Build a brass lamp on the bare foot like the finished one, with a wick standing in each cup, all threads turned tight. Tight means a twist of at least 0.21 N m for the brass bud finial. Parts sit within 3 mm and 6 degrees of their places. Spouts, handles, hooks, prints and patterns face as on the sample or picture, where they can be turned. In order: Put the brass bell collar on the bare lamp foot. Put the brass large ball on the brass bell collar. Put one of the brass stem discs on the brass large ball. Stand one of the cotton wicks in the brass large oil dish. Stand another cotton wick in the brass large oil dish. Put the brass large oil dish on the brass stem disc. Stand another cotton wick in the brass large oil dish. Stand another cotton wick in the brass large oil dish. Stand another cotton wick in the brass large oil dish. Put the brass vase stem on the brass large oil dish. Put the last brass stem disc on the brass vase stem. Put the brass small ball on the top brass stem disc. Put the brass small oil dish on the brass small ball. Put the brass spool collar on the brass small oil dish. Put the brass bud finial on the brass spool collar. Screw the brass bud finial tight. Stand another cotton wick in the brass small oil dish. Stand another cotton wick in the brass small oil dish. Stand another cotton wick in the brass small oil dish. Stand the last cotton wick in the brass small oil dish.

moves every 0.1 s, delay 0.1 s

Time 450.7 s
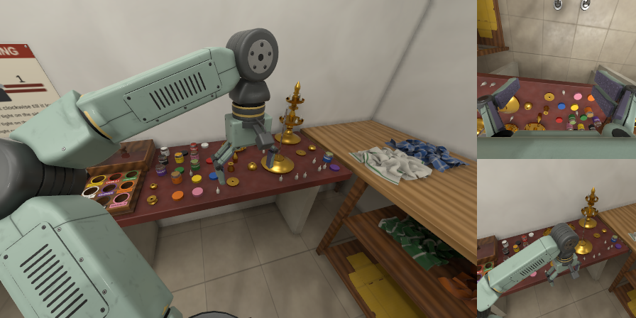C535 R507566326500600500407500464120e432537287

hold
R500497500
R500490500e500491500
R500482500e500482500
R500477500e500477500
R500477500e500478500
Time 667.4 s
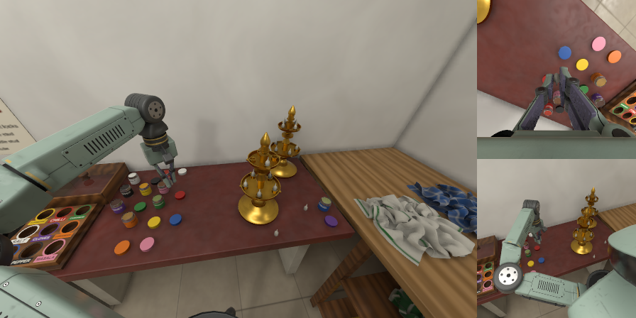C535 R445594352500600501426500433010e415551268

R546474503500484499500
R546475503500484499500e516487521
R546474503500484499500e517489523
R545474504500485500500e519490525
R546474503500484500500e521490526
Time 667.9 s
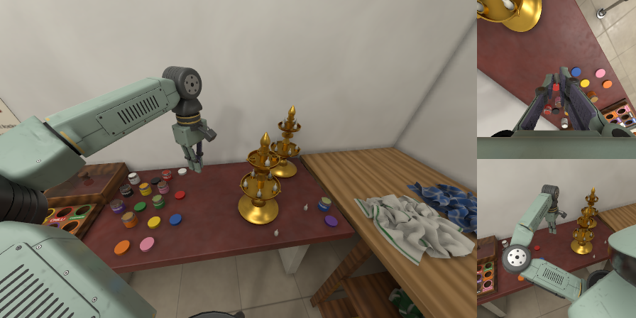C536 R471579353500600500449500414010e424540279

R546475503500484499500e522493527
R546476503500485499500e524493527
R547478504500485500500e527494529
R549485505500488500500e529497530
R548497506500494500500e528498526
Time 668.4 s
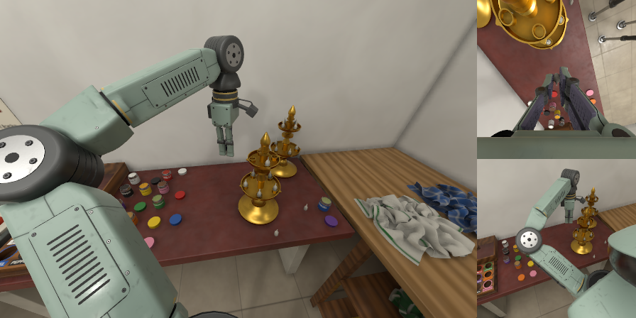C535 R496565355500600500477500403010e438536294

R538506506
R522510503
R510510501501500499500
R503506501
R501502501
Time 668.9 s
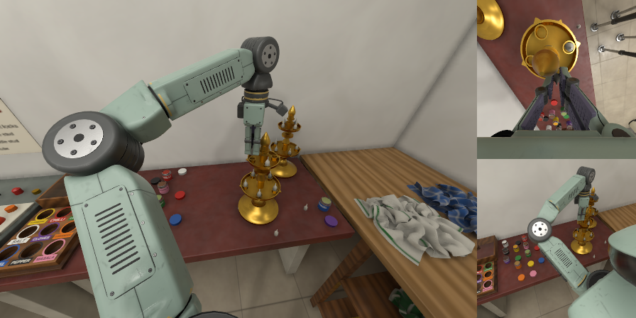C535 R513567357499600500482500402010e447536303

hold
hold
hold
R500504500
R500507500
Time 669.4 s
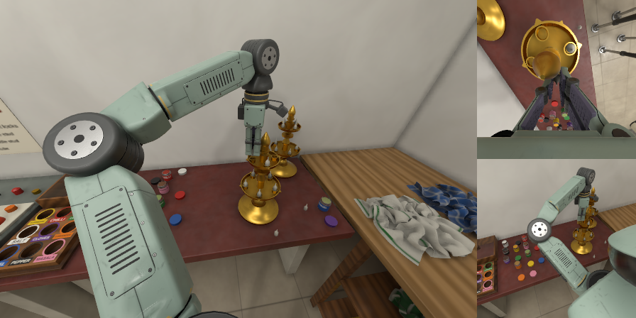C535 R514568357500600500482500402010e447536303

R500508501
R500507500
R500506500
R500505500500500500510
R500503500
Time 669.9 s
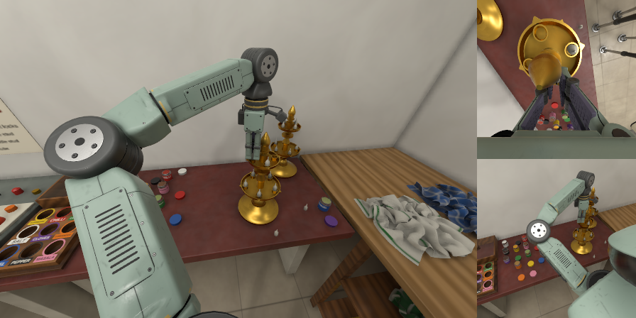C535 R514572357500600500482500402010e446537304

hold
hold
hold
hold
R500490500
R500479500
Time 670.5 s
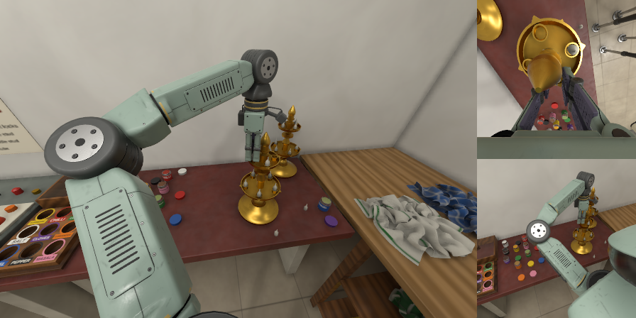C536 R514572357500600500482500402020e446538304

R500471499
R497468496
R486479487
R476491477
R470498471
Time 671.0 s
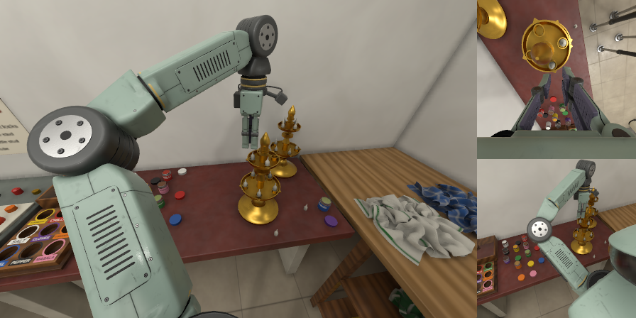C536 R510559353500600501482500402020e447533301

R471499472
R478500478
R486501485
R493501493
hold
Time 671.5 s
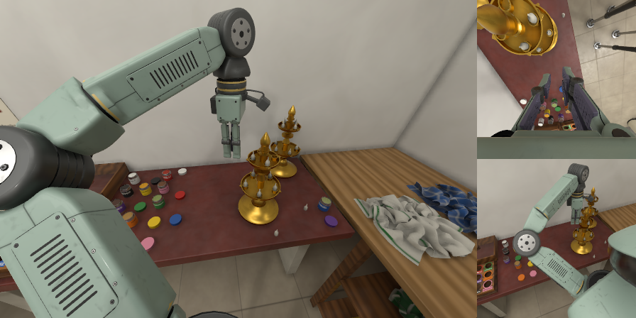C535 R498558342500600501482501402020e435535289

R500500500
hold
B499500499
B494497491
B484491477
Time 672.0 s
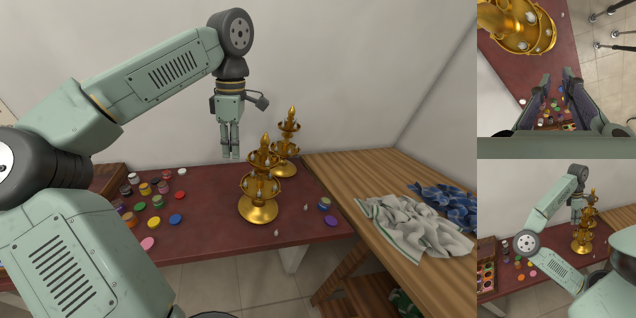C536 R498558341500600500482500402020e434535289

B472484461
B463479448
B456476438
B454475435
B456476437
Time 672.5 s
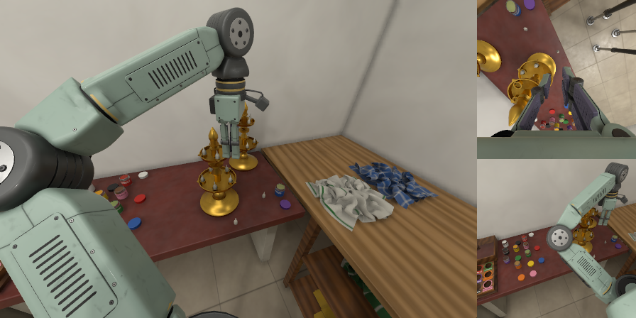C536 R498559341500600500482500402020e429535288

B461479444
B468483454
B479488469
B490494485
hold
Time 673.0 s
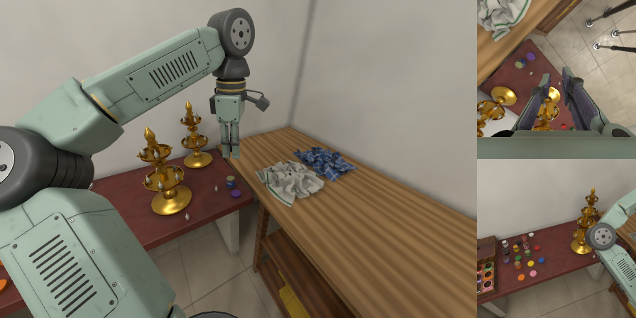C535 R498558341499600500482500402020e433535289

hold
hold
hold
hold
hold
R496509507500495500509
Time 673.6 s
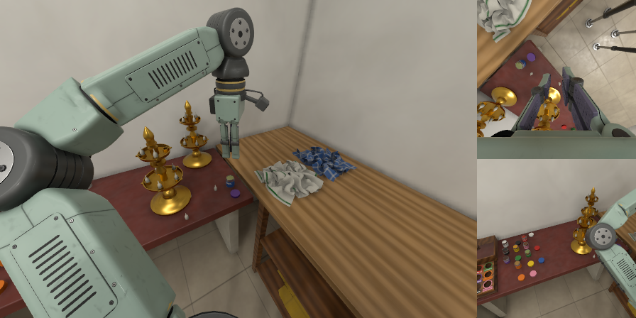C535 R498558341500600500482500402020e434535289

R492518515500490500500
R489526521500486500500
R487530524500483500500
R486531525500482500500
R486532526501482500500
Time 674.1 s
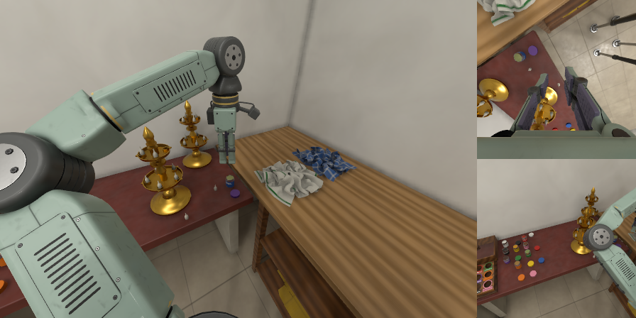C535 R493569350500600500502500400029e433538290

R486532526501482500500
R486532526500482500500
R486532526500482500500
R486532526501482500500
R487531525501482500500
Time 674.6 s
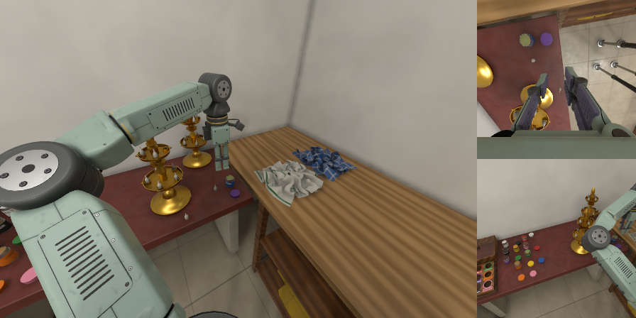C535 R485587364500600499537499407029e432544294

R487531525501482500500
R486532525501483500500
R486533525501483500500
R487535523501483500500
R490539520501486500500
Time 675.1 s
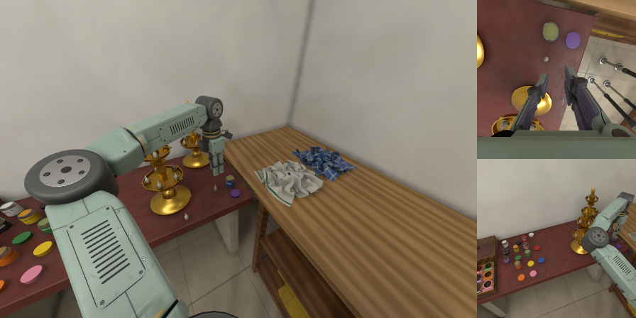C535 R478605378500600499565499424029e433551300

R493541514501491500500
R496539508500495500500
R498529503
R500518500
R500510499501500501500
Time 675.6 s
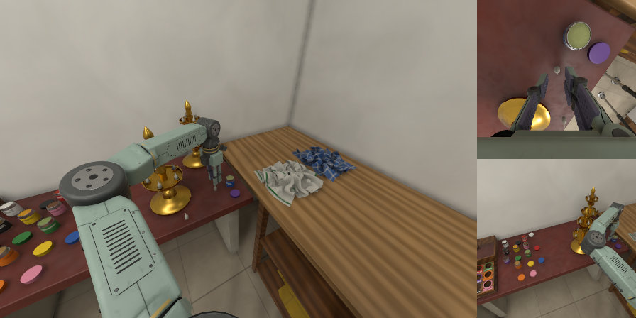C536 R474625385500600499577499436029e433561305

hold
R500501500
hold
hold
R500508499
R500516499
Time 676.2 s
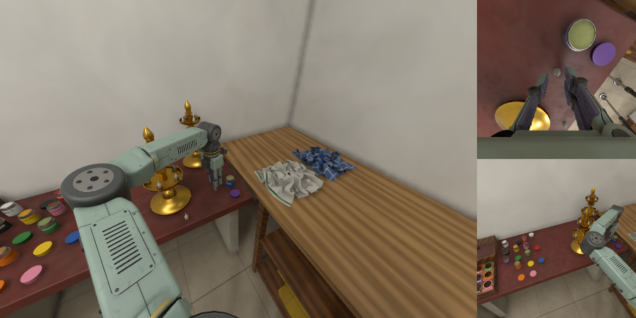C535 R475628385500600500577500436029e433562305

R500518500
R501516500
R501512499
R500507500
R499503500
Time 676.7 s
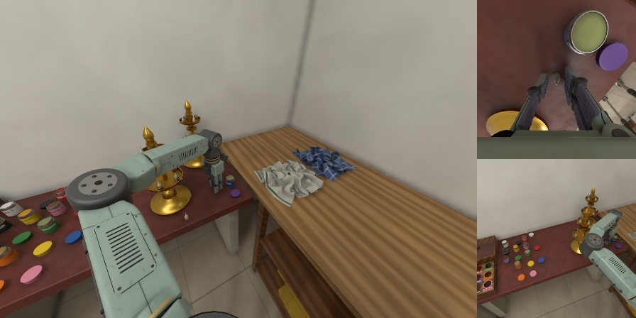C535 R475636384500600500576500436029e432566305

R500501500
hold
hold
R500500500500500500480
hold
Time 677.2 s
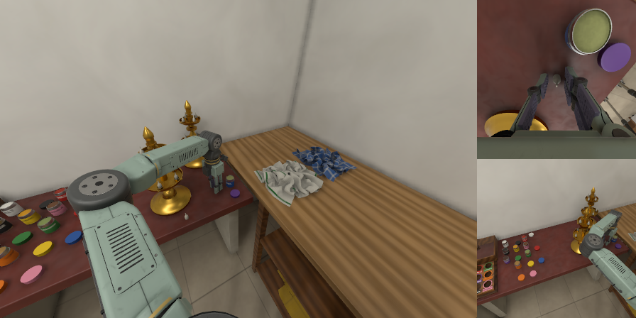C535 R475637384500600500577500436029e432566305

hold
hold
hold
hold
R500494500
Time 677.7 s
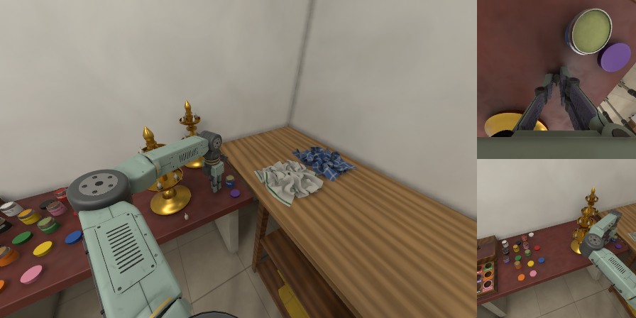C535 R475637384500600500577500436011e432566305

R500482500
R499467500
R499455500
R496447499
R491446499
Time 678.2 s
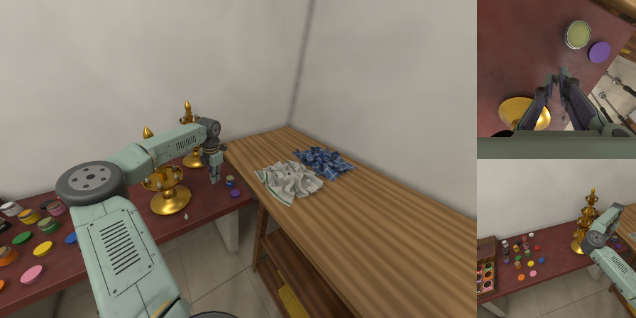C535 R474620384500600500576500436011e433560304

R485449498
R479451497
R475452497
R474453497
R473452496
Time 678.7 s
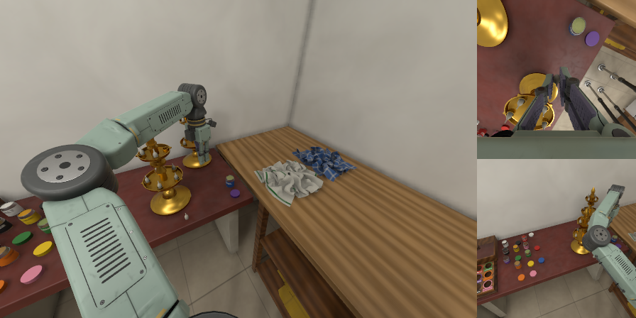C535 R464592383500600500576500436011e434548299

R474453496
R472453496
R471455495
R467467490
R461485484
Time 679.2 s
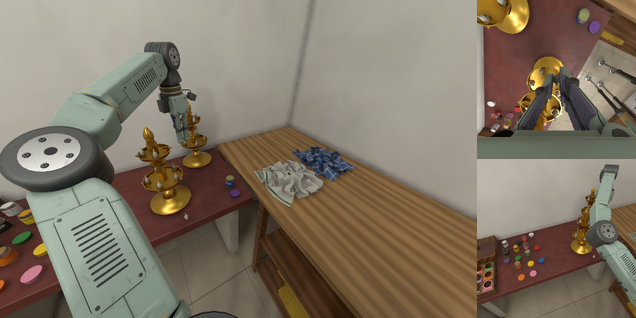C535 R448566380500600500576500435011e438539297

R465501483
R478509489
R490510495
R496506498
R498502499
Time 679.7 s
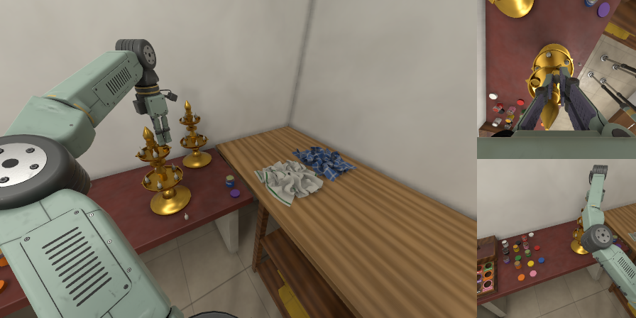C536 R435568374500600500576500435011e432539290

hold
R500501500
hold
hold
hold
R501503500
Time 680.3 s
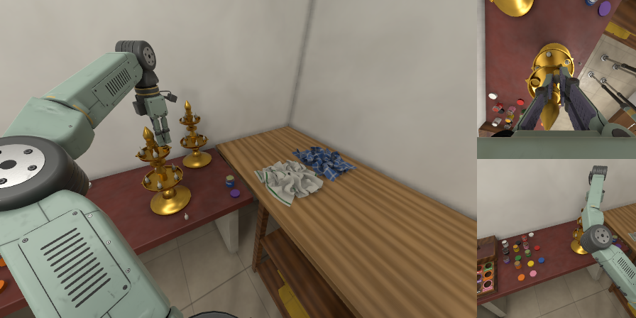C535 R435568374500600500576500436011e432539289

R502506500
R501508500
R501507500
R500506500
R500505500500500500509
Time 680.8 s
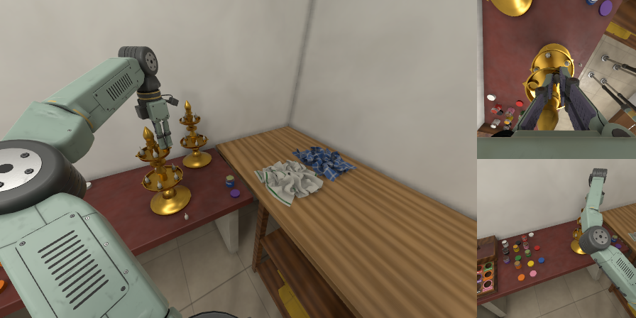C535 R436571374500600500576500436011e430540289

hold
hold
R500500500
hold
hold
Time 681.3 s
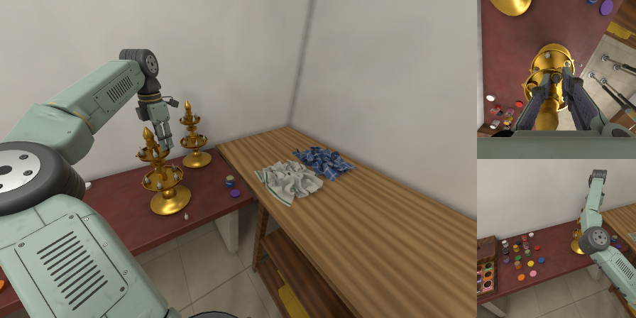C535 R435572374500600500577500436020e430541289

hold
R505494505
R510489511
R519490517
R526496518500500500509
R530505502
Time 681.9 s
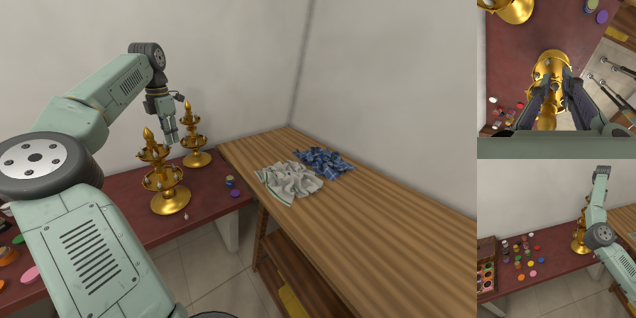C535 R442569379500600500576500436020e435539294

R531513483
R526521470
R520529466
R511535466e472518474
R505537467e472525476
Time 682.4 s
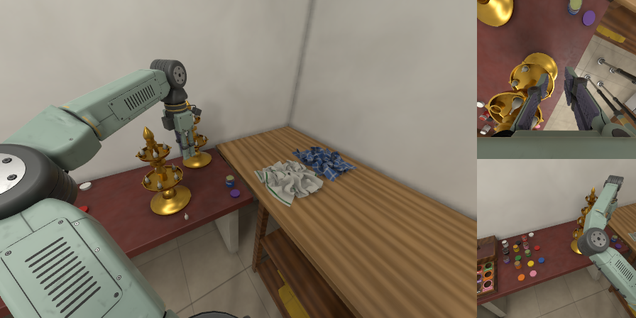C535 R455580368499600501576501436029e429540286

R499541469e475523474
R495541471e479519473
R491542472e481519473
R489542475
R490543480
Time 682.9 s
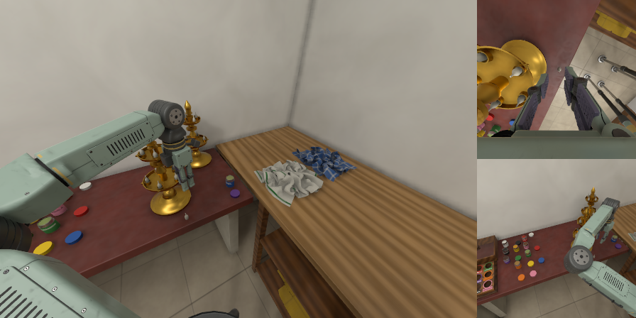C535 R453602352499600501577501436029e416552272

R492541485
R495540490
R497537494
R499528498
R500517500
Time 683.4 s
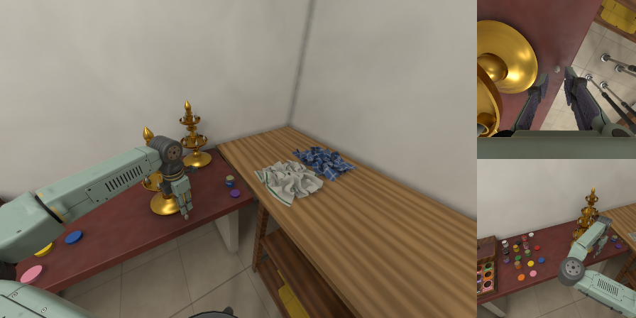C536 R450624346500600500577500436029e410562265

R500509500
R500504500
hold
R500500500
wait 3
R500508499
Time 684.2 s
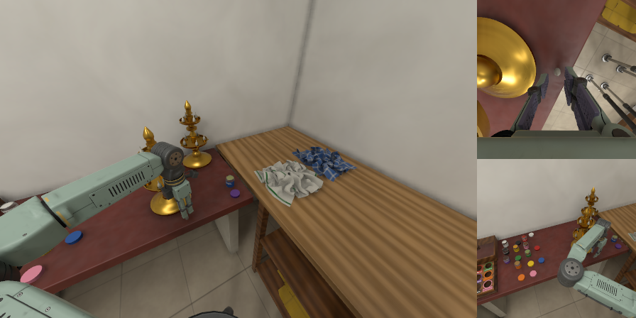C535 R450628346500600500577500436029e410565265

R500516498
R500518499
R500516500
R501512500
R500508500
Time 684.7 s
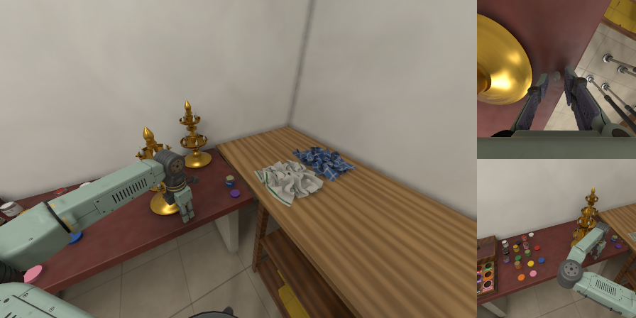C535 R450635345500600500577500436029e409568265

hold
hold
hold
hold
R500500500500500500481
hold
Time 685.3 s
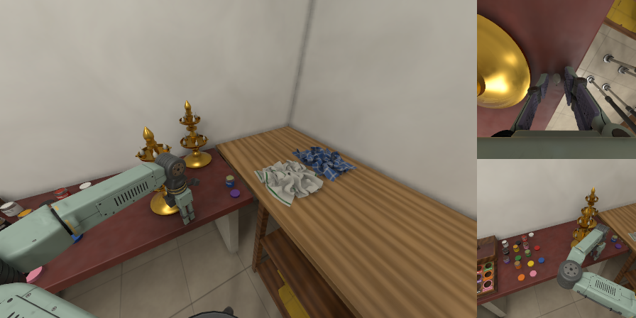C535 R450637345500600500577500436029e409569265

hold
hold
hold
hold
R500498500
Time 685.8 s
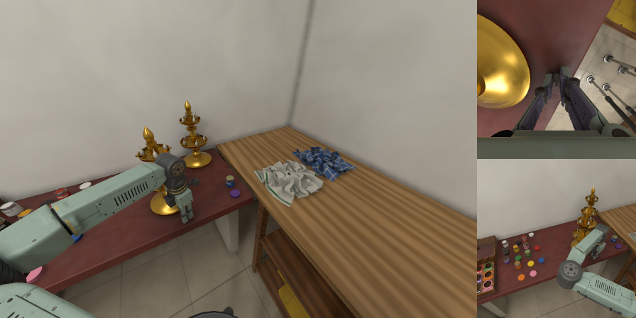C535 R450637345500600500577500436012e409569265

R500489500500500500497
R500478500
R500464500
R501453502500499500500
R503449507500496500500
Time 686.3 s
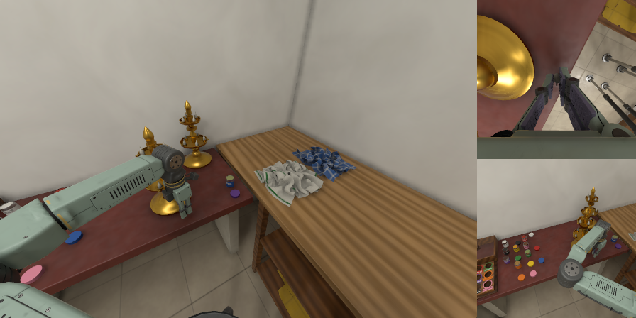C536 R450627345500600500577500436010e410564264

R506452513499494500496
R510453521499490500509
R513457527500487500500
R514460529500486500500
R515460531500485500500
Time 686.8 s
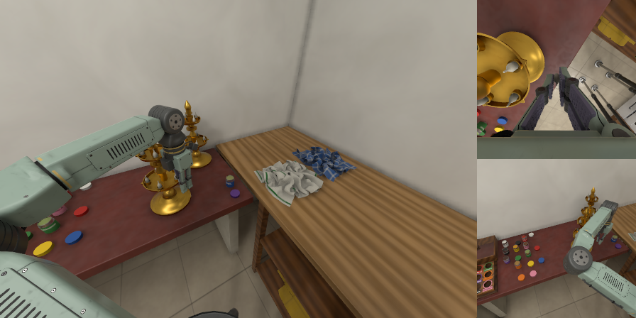C535 R454601354500600500585500448009e416550273

R515461532501485500500
R514462532501485500500
R513461531500484500500
R511461530500483501500
R506464527501483501500
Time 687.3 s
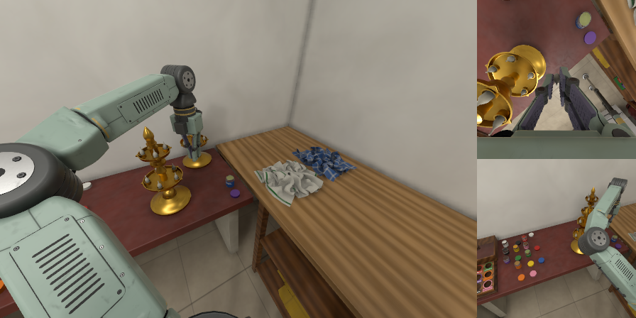C535 R462579371501600499597499475010e431540289

R501468524501482501500
R496472520501482500500
R492477515501482500500
R486481511500482501500
R482485507500482501500
